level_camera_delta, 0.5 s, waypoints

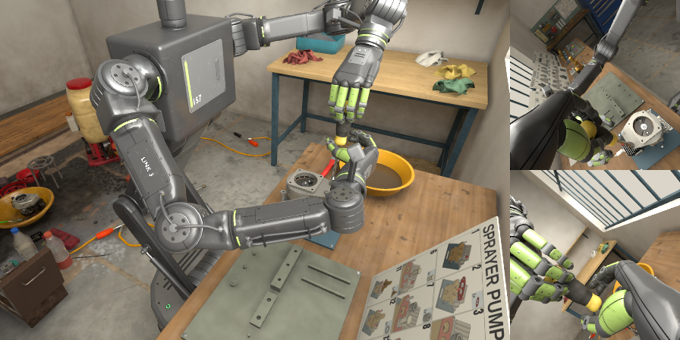R 190 389 633, -30 1 95, 95 2 30, 43, tips 15 18 125, 24 76 125, 6 76 125, -10 40 66, -21 40 59. L 183 327 644, 0 100 0, 60 0 80, 20, tips 15 -30 124, 22 -62 125, 4 -67 126, -13 -59 122, -28 -61 109. Base. Camera 1476, -1 60 80, 100 2 0

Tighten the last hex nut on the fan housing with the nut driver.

R500500500500500500485t500508500i500491500m500493500r500500500l500500500 L500500500500500500485t504474490i498510497m501513495r501503499l500500500 B500500500
